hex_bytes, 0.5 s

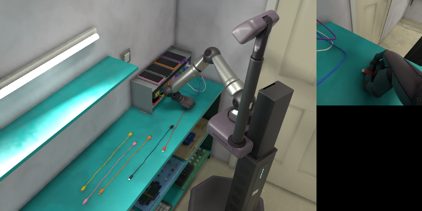R 219 1370 1648, 13 87 47, 96 0 -28, 1, tips 19 35 105, 20 58 107, 6 43 71, -10 40 63, -21 39 57. Base. Camera 2165, 1 64 77, 100 -1 0

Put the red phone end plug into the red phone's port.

83C8195C09627FC570FFF7F87A78377E88508388008017C38027FF7D17FA80B7D4800800800
